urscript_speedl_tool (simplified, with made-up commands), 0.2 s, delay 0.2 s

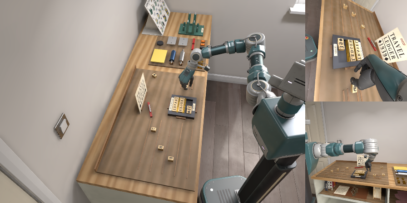R 207 1081 1068, 19 97 14, -75 23 -62, 9, tips 15 30 124, 15 64 125, 7 43 74, -10 40 66, -22 39 59. Base. Camera 2030, -2 75 66, 100 2 0

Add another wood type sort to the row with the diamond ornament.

speedl(in_tool([-0.064, -0.040, 0.016, -0.26, -0.11, -0.64]), a=5)
rq_move(197)
set_thumb([0.000, -0.035, 0.000])
set_index([0.001, 0.035, 0.000])
set_middle([0.000, 0.000, 0.000])
set_ring([0.000, 0.000, 0.000])
set_little([0.000, 0.000, 0.000])
set_base([0.000, 0.000, 0.00])
